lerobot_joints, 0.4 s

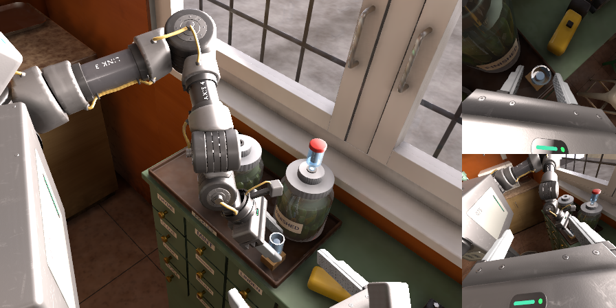R joints 69 68 -26 124 -53 51 -88, 380 -227 383, -7 94 -32, 100 7 0, 110. L joints 103 8 -114 117 -54 -36 -16, 528 -3 73, 55 -31 -78, -50 -87 -1, 59. Torso joints 735. Camera 214 -415 803, 31 66 -69, 92 -39 5
{"right_j1.pos": 68.9, "right_j2.pos": 67.6, "right_j3.pos": -26.0, "right_j4.pos": 123.8, "right_j5.pos": -53.2, "right_j6.pos": 50.5, "right_j7.pos": -87.9, "right_grip.pos": 100, "left_j1.pos": 103.4, "left_j2.pos": 8.1, "left_j3.pos": -114.2, "left_j4.pos": 117.2, "left_j5.pos": -54.4, "left_j6.pos": -36.0, "left_j7.pos": -16.3, "left_grip.pos": 53, "t1.pos": 734.6}

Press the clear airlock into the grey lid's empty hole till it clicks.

{"right_j1.pos": 68.9, "right_j2.pos": 67.6, "right_j3.pos": -26.0, "right_j4.pos": 123.8, "right_j5.pos": -53.2, "right_j6.pos": 50.5, "right_j7.pos": -87.9, "right_grip.pos": 100, "left_j1.pos": 102.5, "left_j2.pos": 8.4, "left_j3.pos": -114.3, "left_j4.pos": 116.5, "left_j5.pos": -53.4, "left_j6.pos": -36.7, "left_j7.pos": -17.8, "left_grip.pos": 20, "t1.pos": 734.6}
